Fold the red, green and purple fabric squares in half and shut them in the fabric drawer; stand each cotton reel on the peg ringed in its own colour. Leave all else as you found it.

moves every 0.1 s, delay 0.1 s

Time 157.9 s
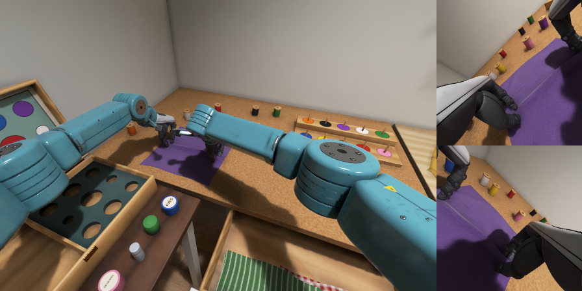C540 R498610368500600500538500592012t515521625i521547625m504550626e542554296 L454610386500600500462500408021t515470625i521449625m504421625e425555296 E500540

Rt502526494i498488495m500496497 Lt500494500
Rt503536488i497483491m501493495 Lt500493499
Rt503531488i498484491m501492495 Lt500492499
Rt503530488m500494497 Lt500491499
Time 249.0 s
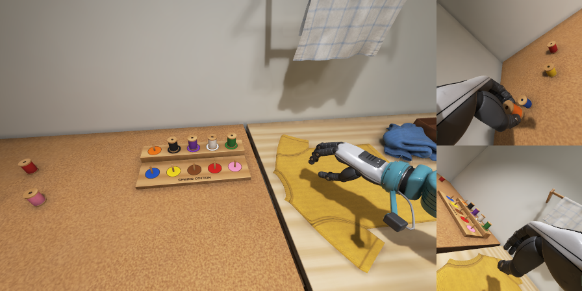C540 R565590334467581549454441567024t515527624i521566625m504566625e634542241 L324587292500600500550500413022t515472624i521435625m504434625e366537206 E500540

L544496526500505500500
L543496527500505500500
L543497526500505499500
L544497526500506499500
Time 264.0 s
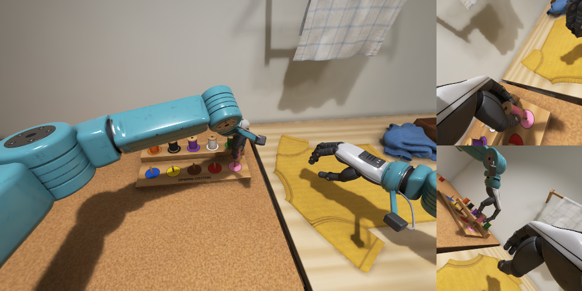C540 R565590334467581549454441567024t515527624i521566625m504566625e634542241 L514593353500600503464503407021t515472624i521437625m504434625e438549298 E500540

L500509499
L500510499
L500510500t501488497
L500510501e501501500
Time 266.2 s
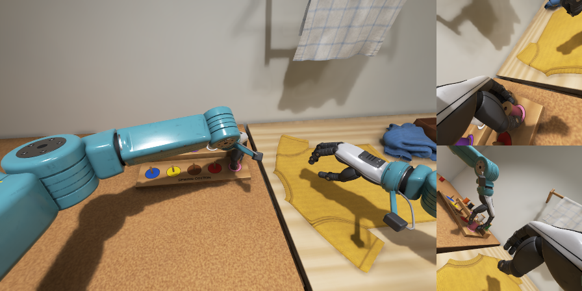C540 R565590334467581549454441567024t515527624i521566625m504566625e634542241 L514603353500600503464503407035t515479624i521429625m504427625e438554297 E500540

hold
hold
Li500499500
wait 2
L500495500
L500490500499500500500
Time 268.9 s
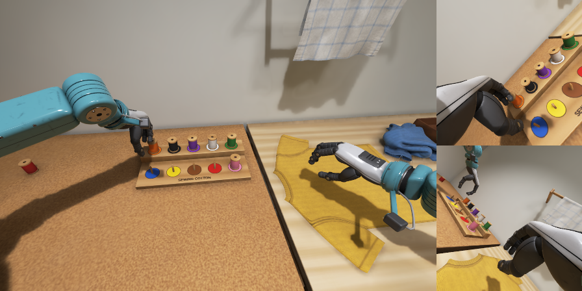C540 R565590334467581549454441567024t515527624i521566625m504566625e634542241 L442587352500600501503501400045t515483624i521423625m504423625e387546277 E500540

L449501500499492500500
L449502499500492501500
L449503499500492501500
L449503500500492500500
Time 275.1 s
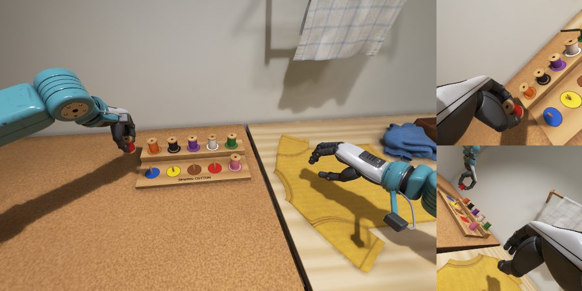C540 R565590334467581549454441567024t515527624i521566625m504566625e634542241 L442584351501600500503500400024t515472624i521433625m504434625e388545278 E500540

L550500500500508499500
L551500500500508500500
L551499500500508500500
L551498500501508499500e530498519
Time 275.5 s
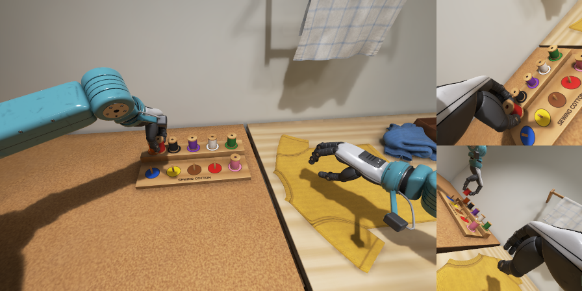C540 R565590334467581549454441567024t515527624i521566625m504566625e634542241 L464584351501600500491500400024t515472624i521433625m504434625e400545287 E500540

L550499500501508499500e531497517
L550499499501508499500e533498516
L550499499501508499500
L548500500500508500500
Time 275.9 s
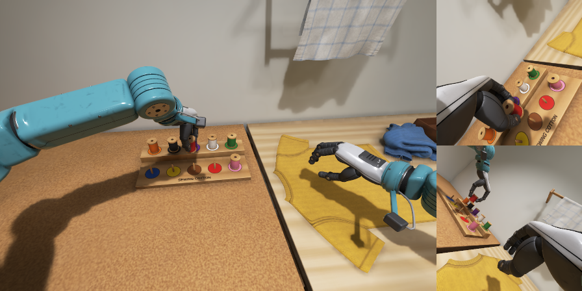C540 R565590334467581549454441567024t515527624i521566625m504566625e634542241 L485584351502600501479501402024t515472624i521433625m504434625e414545294 E500540

L537506500500506500500
L524512500501504499500
L511516500
L503516500
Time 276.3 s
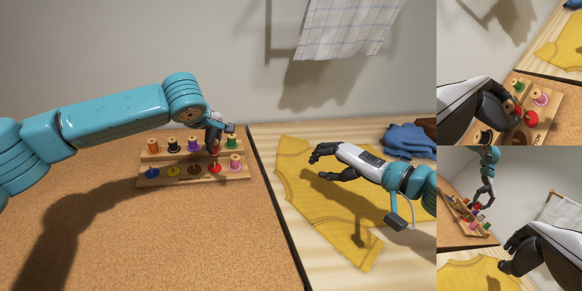C540 R565590334467581549454441567024t515527624i521566625m504566625e634542241 L497588351502600501473502404024t515472624i521433625m504434625e422547296 E500540

L500513500
L500509500
L500505500
hold
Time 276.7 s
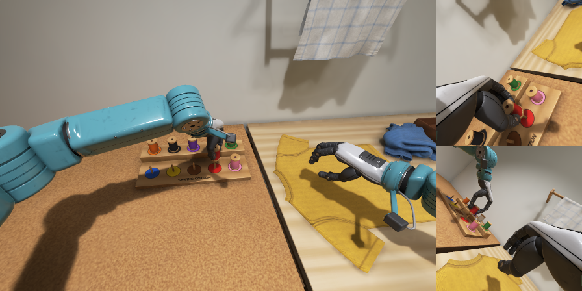C540 R565589334467581549454441567024t515527624i521566625m504566625e634542241 L497592351503600501473502404024t515472624i521433625m504434625e422550296 E500540

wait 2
L499502500
L499504500
L500507500
L500509501
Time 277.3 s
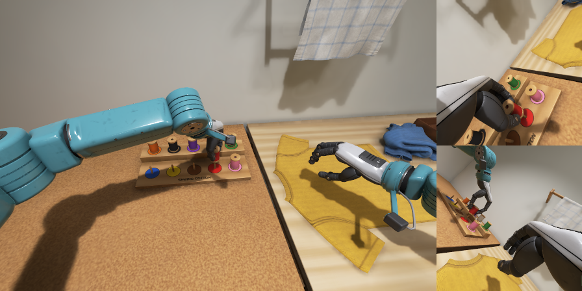C540 R565590334467581549454441567024t515527624i521566625m504566625e634542241 L497593351503600501473502404024t515472624i521433625m504434625e422551296 E500540

L500510500
L500510500e501501500
L500510500
L500510500
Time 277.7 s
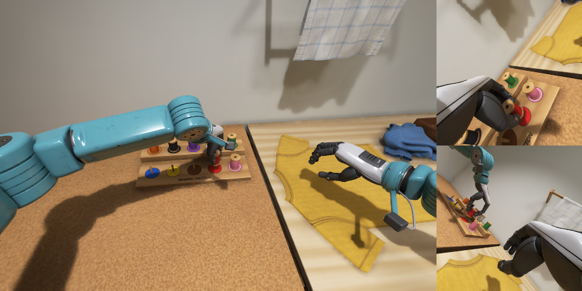C540 R565590334467581549454441567024t515527624i521566625m504566625e634542241 L497598351503600501473502404024t515472624i521433625m504434625e422552296 E500540

L500511500
L500510500
L500508500
L500506500
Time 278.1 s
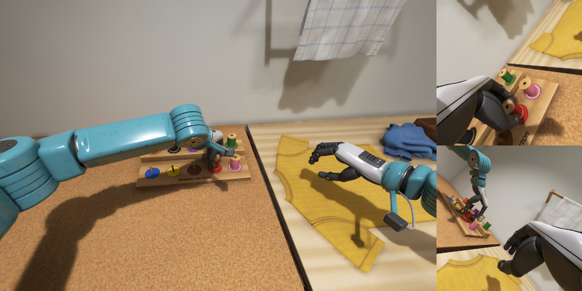C540 R565590334467581549454441567024t515527624i521566625m504566625e634542241 L497602351503600501473502404024t515472624i521433625m504434625e422554295 E500540

L500503500
hold
hold
Lt501495499i500504500m500502500
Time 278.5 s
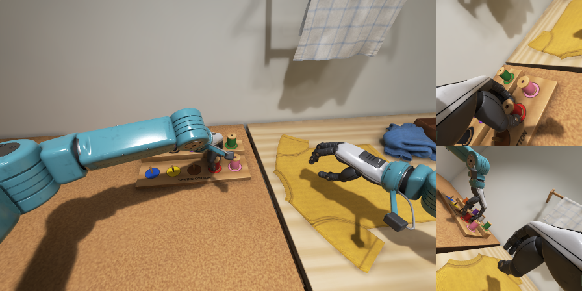C540 R565590334467581549454441567024t515527624i521566625m504566625e634542241 L497603351503600501473502404023t515472624i521433625m504434625e422555295 E500540

Lt501500500i500501500m500501500
Lt500501500i500499500m500499500
Lt500502500i500498500m500498500
Lt500502500i500498500m500497500
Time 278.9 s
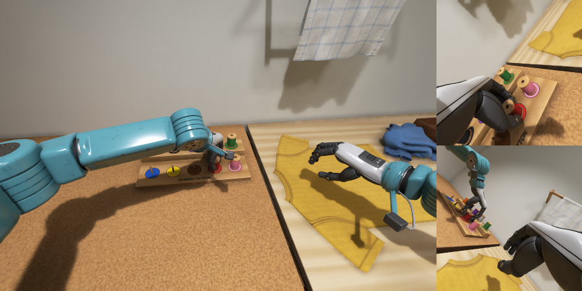C540 R565590334467581549454441567024t515527624i521566625m504566625e634542241 L497603351503600501473502404027t515474624i521431625m504433625e422555295 E500540

Lt500503500i500497500m500497500
Lt500508500i500492500m500492500
Lt500508500i500494500
Li500496500
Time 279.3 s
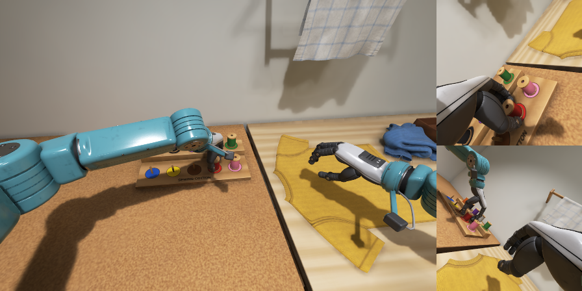C540 R565590334467581549454441567024t515527624i521566625m504566625e634542241 L497603351503600501473502404040t515480624i522425625m504426625e422555295 E500540

Lm500498500
Li500499500m500499500
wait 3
L500495500499500501500
L500490500
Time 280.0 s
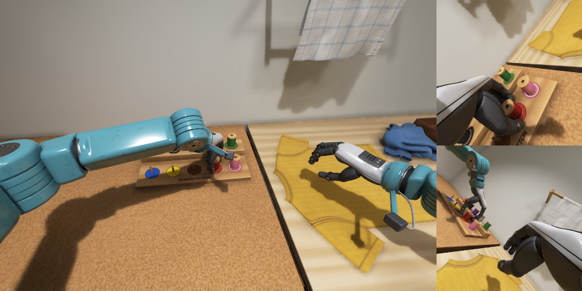C540 R565590334467581549454441567024t515527624i521566625m504566625e634542241 L497603351502600501473502404045t515483624i522423625m504423625e423554295 E500540

L501484500
L500480500500500501500
L500477500
L498477499
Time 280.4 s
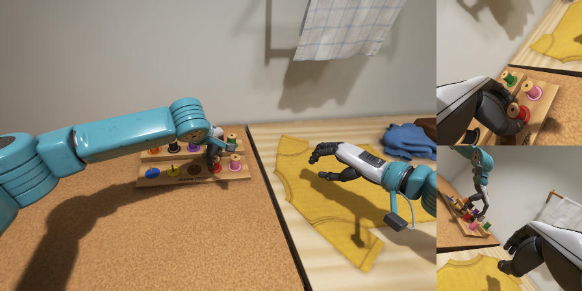C540 R565590334467581549454441567024t515527624i521566625m504566625e634542241 L497596351501600501473501404045t515483624i522423625m504423625e423550296 E500540

L489479498499499501500
L478482496499497501500e483487497
L464488494500495500500e471491492
L454496492500493500500e462497487
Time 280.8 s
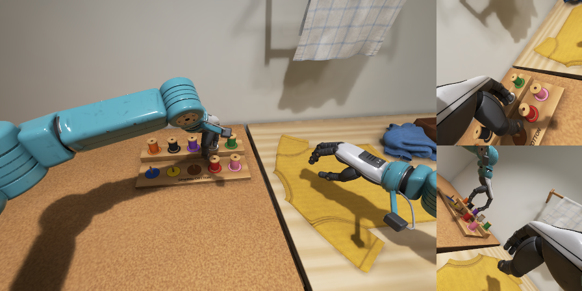C540 R565590334467581549454441567024t515527624i521566625m504566625e633542241 L490587350500600500476500403045t515483624i522423625m504423625e415546294 E500540

L450500491499492500500
L449501490499492500500
L449500490500493500500
L449500490500493501500
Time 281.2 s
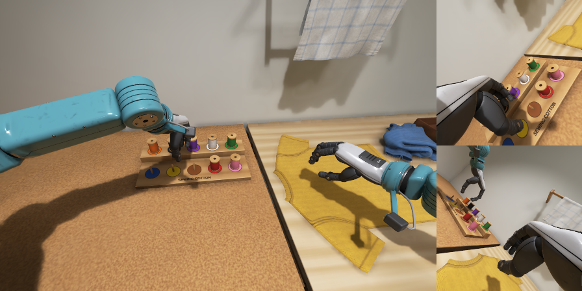C540 R565590334467581549454441567024t515527624i521566625m504566625e634542241 L469587346501600500487500401045t515483624i522423625m504423625e398546286 E500540

L450500491499493501500e467497475
L450500491499493500500e469495473
L449500491500492500500e469496470
L449500491500492500500
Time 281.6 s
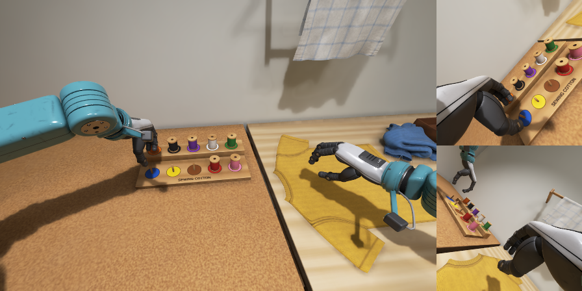C540 R565590334467581549454441567024t515527624i521566625m504566625e634542241 L447587342501600500498500400045t515483624i522423625m504423625e384545274 E500540

L449501490499493501500
L450500490499493501500
L450500491500493500500
L449500491500492500500
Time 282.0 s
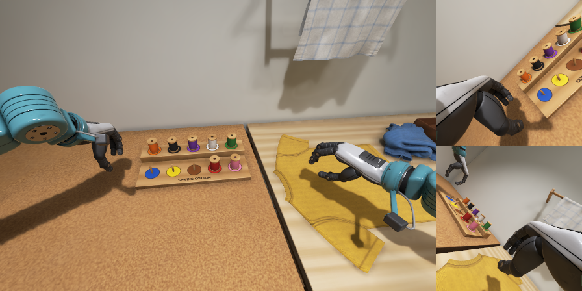C540 R565590334467581549454441567024t515527624i521566625m504566625e634542241 L425587338500600500509500400045t515483624i522423625m504423625e374545260 E500540

L449500490500492500500
L449500490500493500500
L449500490500493500500
L450501489499492500500
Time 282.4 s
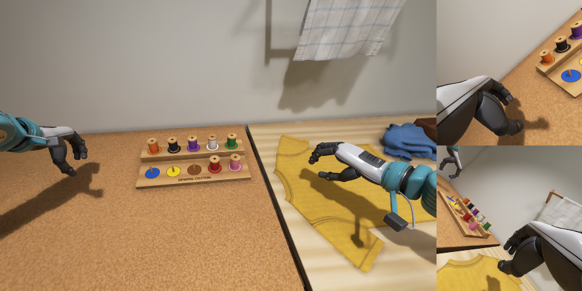C540 R565590334467581549454441567024t515527624i521566625m504566625e634542241 L403587333501600500520500402045t515483624i522423625m504423625e368543246 E500540

L451501487500492501500
L452501484500493501500
L452501481500493500500
L452502481500492500500
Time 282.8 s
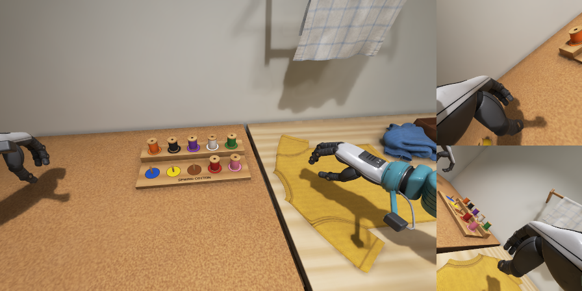C540 R565590334467581549454441567024t515527624i521566625m504566625e634542241 L382587327500600500530500405045t515483624i522423625m504423625e365541233 E500540

L452502481500492500500
L452502481500492500500
L452501481500492500500
L452502480500493500500e499498482
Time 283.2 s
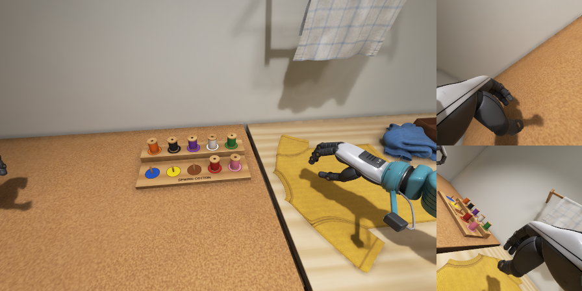C540 R565590334467581549454441567024t515527624i521566625m504566625e634542241 L362588319501600500541500409045t515483624i522423625m504423625e364538223 E500540

L453502480500493501500e500501484
L453502481500492501500
L452502481499492500500
L452502481500492500500
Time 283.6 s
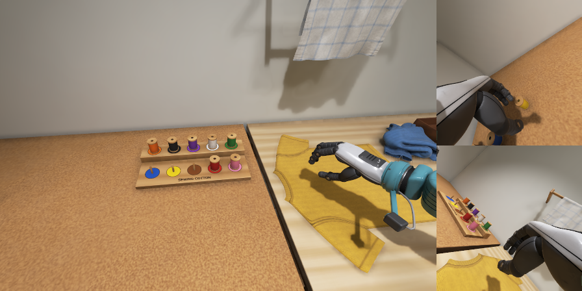C540 R565590334467581549454441567024t515527624i521566625m504566625e634542241 L341589310500600500551500414045t515483624i522423625m504423625e364538217 E500540

L452502480500492501500
L453502480500493501500
L453502481500493500500
L452502481500492500500
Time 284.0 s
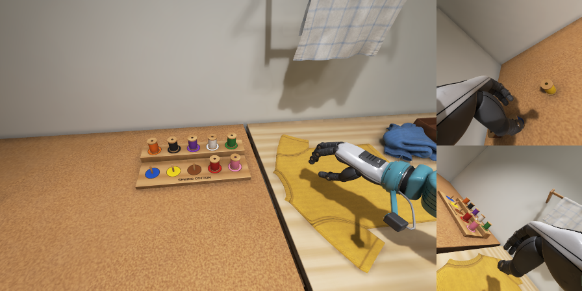C540 R565590334467581549454441567024t515527624i521566625m504566625e634542241 L320590302500600500560500420045t515483624i522423625m504423625e364538217 E500540

L452503481500492501500
L455505482500493501500
L467511487500495501500
L481517493500497501500
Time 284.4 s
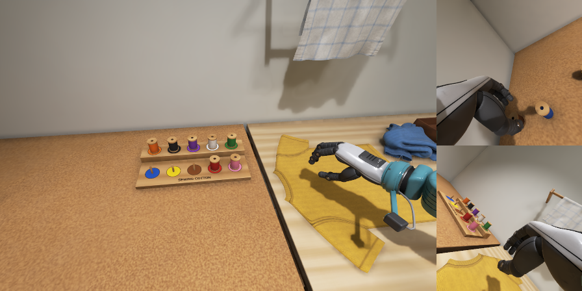C540 R565590334467581549454441567024t515527624i521566625m504566625e634542241 L301592294501600500569500427045t515483624i522423625m504423625e364539222 E500540

L491520497500498500500
L497521499
L500520499
L501520500
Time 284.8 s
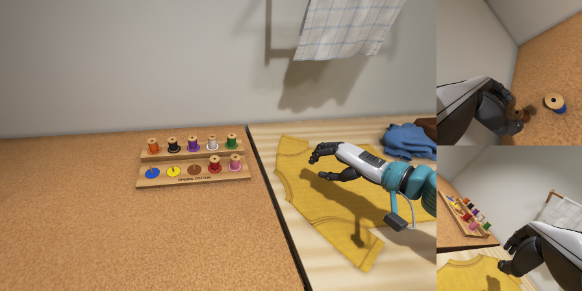C540 R565590334467581549454441567024t515527624i521566625m504566625e634542241 L297600293501600500570500429045t515483624i522423625m504423625e364541225 E500540

L500516501
L500512500
L500506499
hold
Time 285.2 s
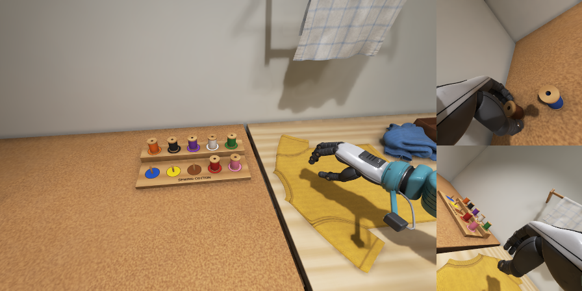C540 R565590334467581549454441567024t515527624i521566625m504566625e634542241 L298606293501600500570500429045t515483624i522423625m504423625e364542226 E500540

hold
L501500500t500494500i500505500m500505500
L503500500t500489500i500511500m500511500
Lt500489500i500512500m500512500
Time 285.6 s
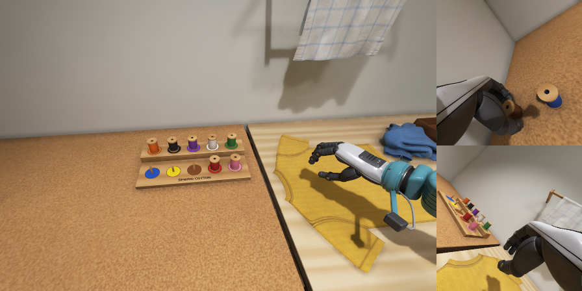C540 R565590334467581549454441567024t515527624i521566625m504566625e634542241 L298607293500600500570500429035t515478624i522428625m504428625e364541226 E500540

Lt500496500i500505500m500504500
Lt500497499i499502499m500500499
Lt501492498i499504498m500501499
Lt501488497i499507498m500503499
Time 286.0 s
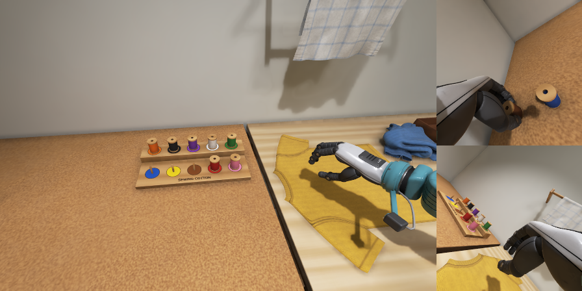C540 R565590334467581549454441567024t515527624i521566625m504566625e634542241 L298606293501600500570500429025t515473624i521433625m504433625e364541225 E500540

hold
Li500508498m500504499
hold
L500499500t501490498
